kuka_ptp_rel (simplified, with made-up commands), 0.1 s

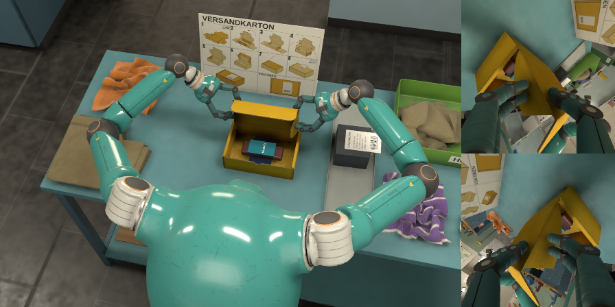R joints 65 57 -47 90 -68 67 -13, 507 -107 976, 0 72 -70, -65 -53 -55, 30, tips 0 -24 146, 12 23 147, -12 23 147. L joints 60 50 -35 89 -76 75 -11, 507 100 975, -1 -72 -69, 64 -54 55, 30, tips 0 24 145, 12 -23 146, -12 -23 146. Torso joints 478. Base. Camera -466 -176 2287, 52 16 -84, 22 -97 -5

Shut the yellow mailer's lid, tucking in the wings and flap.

R: PTP_REL {A1 -1.01, A2 1.53, A3 -0.98, A4 2.92, A5 -0.96, A6 -3.21, A7 -0.22}
R: GRIP(30.5)
L: PTP_REL {A1 -1.96, A2 0.90, A3 0.29, A4 3.12, A5 -1.74, A6 -2.31, A7 -0.15}
L: GRIP(29.4)
